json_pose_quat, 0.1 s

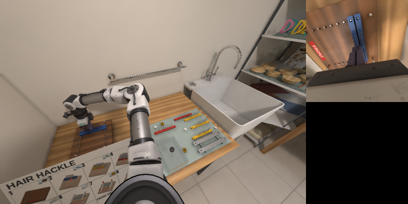R 718 319 841, 0 0 -100, 99 17 0, 2. Base. Camera 252 -15 1418, 74 -14 -66, -18 -98 0
{"arm": {"position": [0.718, 0.319, 0.841], "rotation": [0.002, 0.646, 0.764, 0.001], "gripper": 0.002}, "base": [0.000, 0.000, 0.000]}

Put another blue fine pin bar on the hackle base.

{"arm": {"rotation": [-0.004, 0.646, 0.764, 0.003], "gripper": 0.009}}
